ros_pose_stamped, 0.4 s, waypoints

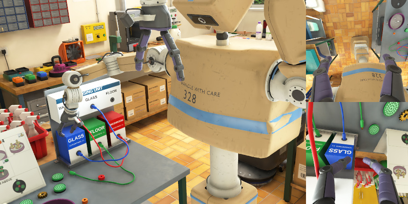R 265 -717 1017, 5 -46 -89, 99 11 -1, 29, tips 0 -23 146, 0 23 146. L 340 65 1463, 0 0 -100, 0 -100 0, 126, tips 0 75 146, 0 -74 147. Base. Camera 820 632 1660, -59 -73 -35, -76 65 -7
right_pose: {position: {x: 0.2647, y: -0.7170, z: 1.0165}, orientation: {x: 0.646, y: 0.725, z: -0.161, w: 0.175}}
right_gripper: {position: 0.0293}
right_thumb: {thumb_x: 0.0000, thumb_y: -0.0231, thumb_z: 0.1457}
right_index: {index_x: 0.0000, index_y: 0.0228, index_z: 0.1463}
left_pose: {position: {x: 0.3399, y: 0.0647, z: 1.4633}, orientation: {x: -1.000, y: 0.000, z: 0.001, w: 0.001}}
left_gripper: {position: 0.1261}
left_thumb: {thumb_x: 0.0000, thumb_y: 0.0746, thumb_z: 0.1460}
left_index: {index_x: 0.0000, index_y: -0.0741, index_z: 0.1465}
base: {forward: 0.0000, left: 0.0000, turn_left: 0.000}

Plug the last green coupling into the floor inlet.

right_pose: {position: {x: 0.2751, y: -0.6832, z: 0.8533}, orientation: {x: 0.576, y: 0.778, z: -0.148, w: 0.203}}
right_gripper: {position: 0.0294}
right_thumb: {thumb_x: 0.0000, thumb_y: -0.0232, thumb_z: 0.1454}
right_index: {index_x: 0.0000, index_y: 0.0233, index_z: 0.1471}
left_pose: {position: {x: 0.3404, y: 0.0652, z: 1.4629}, orientation: {x: -1.000, y: 0.000, z: 0.001, w: 0.001}}
base: {forward: 0.0002, left: 0.0001, turn_left: 0.000}
